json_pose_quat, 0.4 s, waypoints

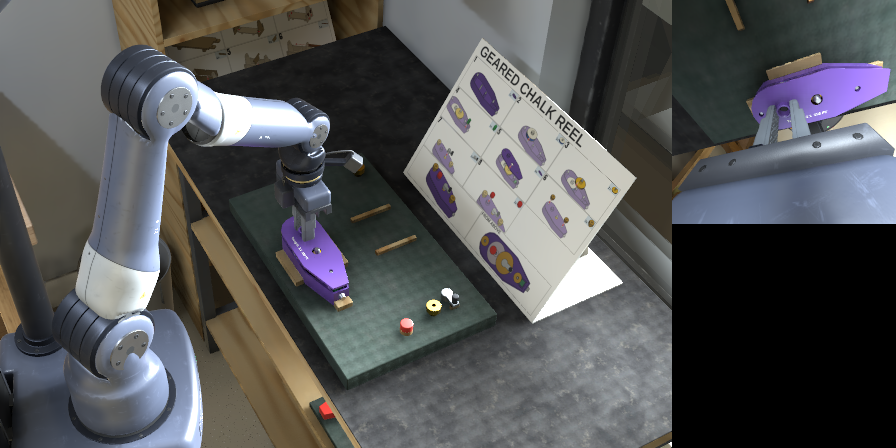R 390 236 87, -1 0 -100, 27 -96 0, 19. Base. Camera 206 -934 1273, 14 69 -71, 98 -20 0
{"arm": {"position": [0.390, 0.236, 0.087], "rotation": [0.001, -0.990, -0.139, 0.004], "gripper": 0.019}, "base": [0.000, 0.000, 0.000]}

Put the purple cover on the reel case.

{"arm": {"position": [0.389, 0.236, 0.078], "gripper": 0.011}}
